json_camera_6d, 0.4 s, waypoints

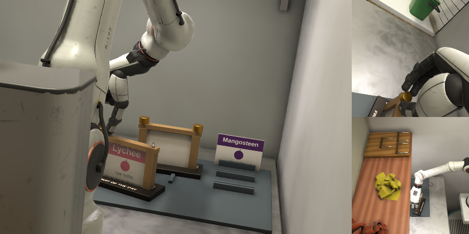R -175 17 1393, -15 94 30, -86 -27 44, 21, tips 21 45 177, 34 87 178, 9 87 178, -14 58 94, -30 56 84. Base. Camera 563, 12 -96 -27
{"arm": {"position": [-0.175, 0.017, 1.393], "rotation": [-0.493, 0.191, -0.849, -0.857, -0.274, 0.436], "gripper": 0.021, "thumb": [0.021, 0.045, 0.177], "index": [0.034, 0.087, 0.178], "middle": [0.009, 0.087, 0.178], "ring": [-0.014, 0.058, 0.094], "little": [-0.030, 0.056, 0.084]}, "base": [0.000, 0.000, 0.000]}

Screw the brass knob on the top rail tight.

{"arm": {"position": [-0.176, 0.017, 1.392], "rotation": [-0.789, 0.074, -0.609, -0.597, -0.325, 0.734], "gripper": 0.016, "thumb": [0.021, 0.049, 0.176], "index": [0.034, 0.084, 0.178], "middle": [0.009, 0.083, 0.177], "ring": [-0.014, 0.058, 0.093], "little": [-0.030, 0.056, 0.085]}, "base": [0.000, 0.000, 0.000]}
